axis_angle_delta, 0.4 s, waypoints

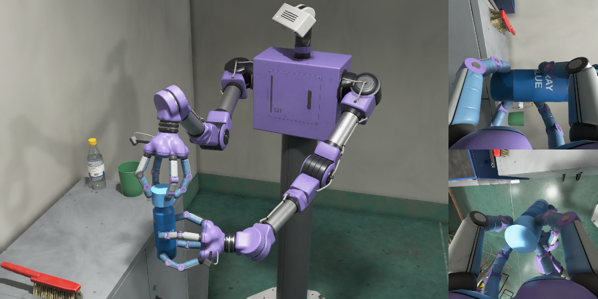R 806 -162 291, 38 6 -92, -74 62 -26, 64, tips 0 -41 179, 43 0 179, 0 43 179, -42 0 178. L 811 -155 125, 34 -94 0, 64 23 73, 85, tips 0 54 178, 51 4 177, -5 -51 177, -50 -6 177. Camera 1932 601 1089, -81 -40 -44, -44 90 -2

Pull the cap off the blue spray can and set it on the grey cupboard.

right position: 0.1 -3.8 2.9; rotation: -0.01 -0.01 -1.00 2.8; gripper: 4.9; thumb: 0.0 1.0 -0.3; index: -1.6 0.0 -0.6; middle: 0.2 -1.5 -0.5; ring: 1.2 0.1 -0.4
left position: 0.0 0.0 0.1; rotation: -0.96 -0.28 -0.09 0.1; gripper: 7.0; thumb: -0.1 -2.3 -0.8; index: -3.0 -2.1 -1.3; middle: 2.4 3.0 -1.3; ring: 2.9 2.5 -1.3
